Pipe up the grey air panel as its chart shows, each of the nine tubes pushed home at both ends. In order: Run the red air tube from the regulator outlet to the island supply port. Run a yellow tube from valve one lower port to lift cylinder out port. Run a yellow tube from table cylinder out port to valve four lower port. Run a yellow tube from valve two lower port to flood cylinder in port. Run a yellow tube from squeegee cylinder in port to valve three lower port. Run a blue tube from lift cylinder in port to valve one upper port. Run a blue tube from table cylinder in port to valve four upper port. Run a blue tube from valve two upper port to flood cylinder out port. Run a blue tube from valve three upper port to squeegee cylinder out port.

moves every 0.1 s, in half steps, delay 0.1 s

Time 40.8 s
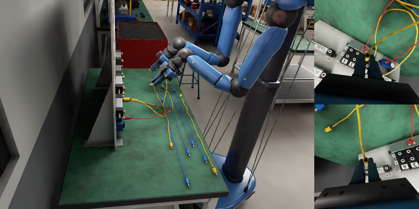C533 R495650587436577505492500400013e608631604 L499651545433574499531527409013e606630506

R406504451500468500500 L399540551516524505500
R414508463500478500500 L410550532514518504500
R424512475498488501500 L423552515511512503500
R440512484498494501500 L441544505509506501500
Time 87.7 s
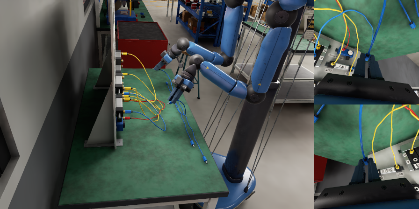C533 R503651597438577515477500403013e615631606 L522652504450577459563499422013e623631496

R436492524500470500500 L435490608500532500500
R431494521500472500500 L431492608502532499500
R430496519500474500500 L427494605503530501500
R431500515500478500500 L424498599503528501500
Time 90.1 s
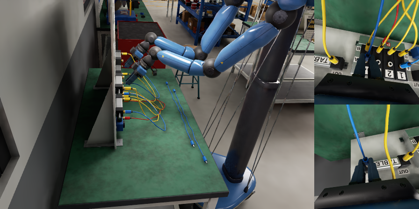C533 R457653602437577491515500401013e573625605 L464657553436577491515500401013e573613522

R476498498 L475498496
R473498496 L473500496
R472498499 L473500496
R472498499 L471500495
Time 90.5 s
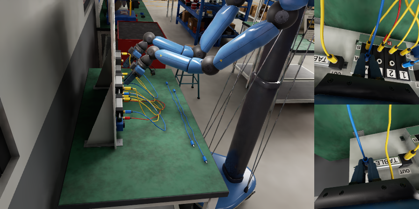C533 R455653601438578491515500401013e569624604 L462657553437577491515500401013e570610523

R472498499 L472500497
hold
hold
R478498499
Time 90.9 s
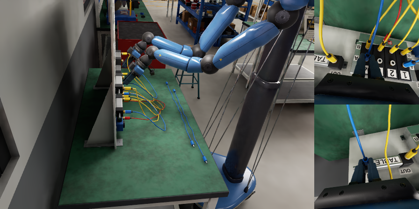C533 R454653601438578491515500401013e567623604 L461657553438578491515500401013e568609523

R480498498 L478500497
R489498499 L489498497
R496498501 L496498499
R501498502 L500498500
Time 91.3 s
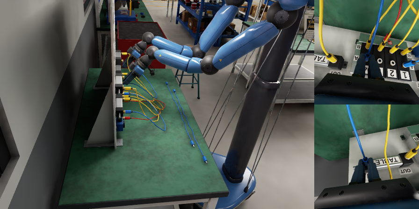C533 R454653601438578491515500401013e568623604 L461657553437577491515500401013e569610523

R503498501 L502498499
hold
hold
R502498499500500500510 L501498497500500500510
R503498501500500500509 L501498497500500500509
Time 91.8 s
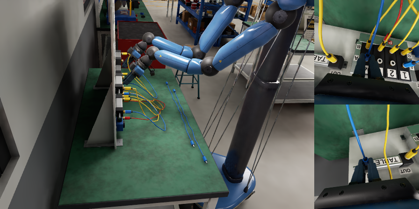C533 R454653601437577490515500401013e569624604 L461657553436577491515501401013e570611522

hold
hold
R502498499 L503500501
hold
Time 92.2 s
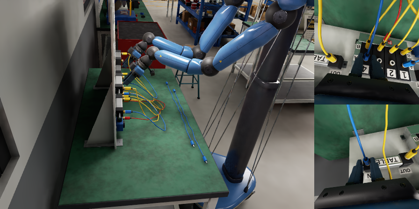C533 R454653601437577490515500401022e570624605 L461657553436577491514501401022e570611522

R504496501 L507496502
R524484502 L525482504
R546472506 L551468506
R573468509 L579462509
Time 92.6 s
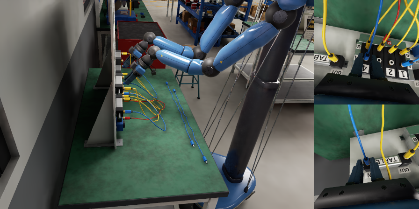C533 R456651602437577490515500401022e572625605 L464656553436577491514501401022e573613522

R593474513500502500500 L594464511
R606486515500506500500 L593472507498496501500
R609502516500514500500 L589486493500490500500
R599518518500526500500 L590504468500478500500
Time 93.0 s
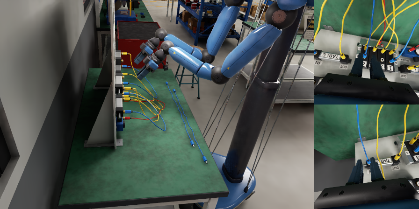C533 R475646605436577492513500401022e587630605 L482648555436576490515500401022e586621519

R587530519500538500500 L592518442499466498500
R576534519500546500500 L590526423499456498500
R569534517500550500500 L588530411500450500500
R561534518500550500500 L584534404500448500500
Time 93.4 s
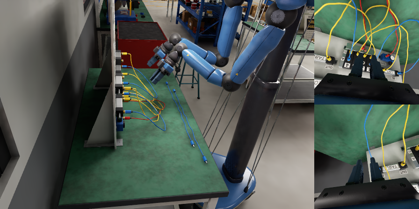C533 R495651609436576509486500401022e609631603 L502651544440577476538501407022e600627513

R556534517500548500500 L579536402499448498500
R551536514499548498500 L574538401497446499500
R547536516499548498500 L570538401497446499500
R546536516502548499500 L567540399499446498500
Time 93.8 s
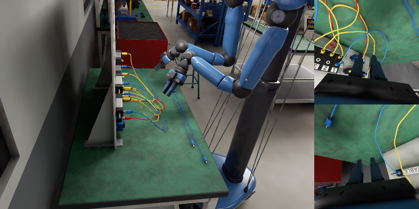C533 R508659613444577531451500413022e618631605 L520658524454577455570501429022e611630505

R547538516502548499500 L567540399500446500500
R546540516500550500500 L567542399500446500500
R544542519498550501500 L566544402499446498500
R542546520500548500500 L564548402497446499500
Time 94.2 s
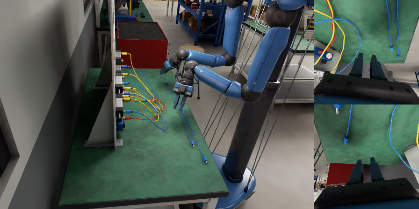C533 R518667617460576550422500437022e619630607 L535667502475577441593501462022e620631498

R539548523499546498500 L559550406497448499500
R531550523499544498500 L552554415500452500500
R522550522500538500500 L542554429500460500500
R513546521500528500500 L529548448500470500500
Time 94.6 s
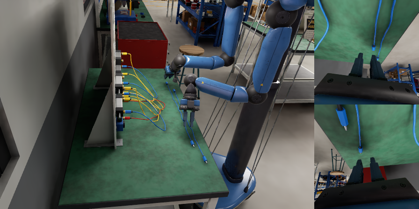C533 R527678621480577561405500468022e616631606 L549678481500577436600500501022e625631496

R506534517500518500500 L515536470500480500500
R503516509 L504518488
R501504502
hold
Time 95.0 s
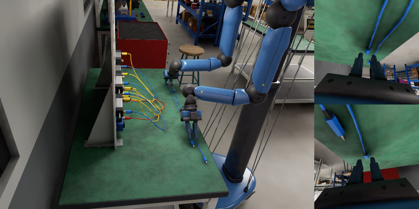C533 R528686625489576564401500483022e612631605 L553686474511577437599500517022e625631496

hold
R500512513 L504510494498500501500
R498526524498500501500 L508522491497500499500
R497528522 L507526489
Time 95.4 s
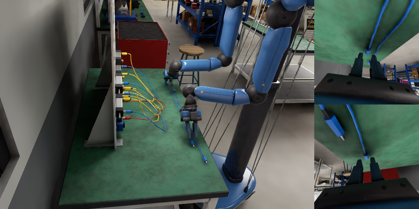C533 R528687626489576564401500483022e612631605 L553687473510577437599500517022e625631496

R498522513500500500500 L501520491
R500514506 L502514493
hold
R500500500 L500502500
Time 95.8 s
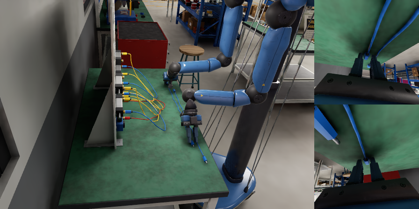C533 R528692630489577563401500483022e612631604 L554692471511576436599500517022e625631496

R500500500500500500478 L500500500500500500478
hold
hold
hold
hold
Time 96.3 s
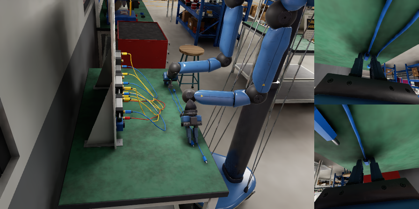C533 R528692630489577563401500483016e612631604 L554692471511576436599500517016e625631496

hold
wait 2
R501474496500490500500 L497474505500512500500
R499446490500478500500 L496448512500524500500
R496422480500466500500 L491428522500534500500
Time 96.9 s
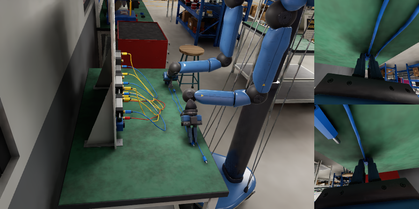C533 R528690629487577563402500480013e613631604 L554690472509576436599499513013e626631496

R491404473500458500500 L481416532500544500500
R484394465500454500500 L470416542500550500500
R475392458500452500500 L458422550500552500500
R469394451500452500500 L446432560500552500500
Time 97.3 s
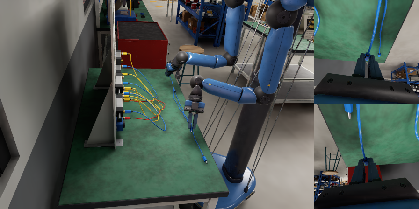C533 R526670623469577556413500452013e622630607 L549673479488577437598500481013e633631494

R463398445500454500500 L438440567500552500500
R457402441500454500500 L432448574500552500500
R454404437500454500500 L427454577500552500500
R452410432501452502500 L424458582500552500500
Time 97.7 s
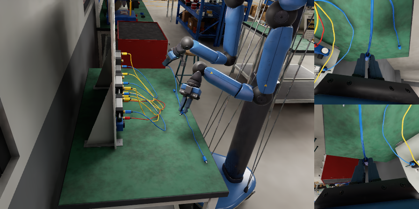C533 R518647611451577541436500424013e619630607 L536659493464577446583500444013e629631494

R448416427501450502500 L420462588500552500500
R444430420500450500500 L417468591500552500500
R440442415500450500500 L413476593502550499500
R433462408500450500500 L410486591502546499500
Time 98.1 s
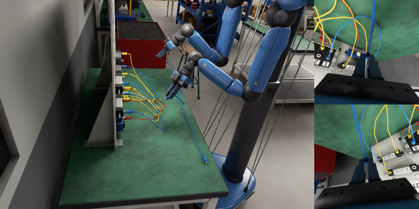C533 R507629595439577521468500405013e604631603 L518650512446576464555499416013e617631499

R426478407498452501500 L407494586502542499500
R415494417498460501500 L400506572503536501500
R407506430498468501500 L394518555501530502500
R406516447500478500500 L397530532500520500500
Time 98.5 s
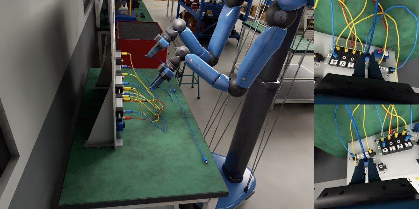C533 R491623575436577498503500400013e587629596 L497649531438577483526499403013e602629507

R413520466500488500500 L406534515502512499500
R430518481498494501500 L427530503
R451514491 L453524497
R476506498 L477514495
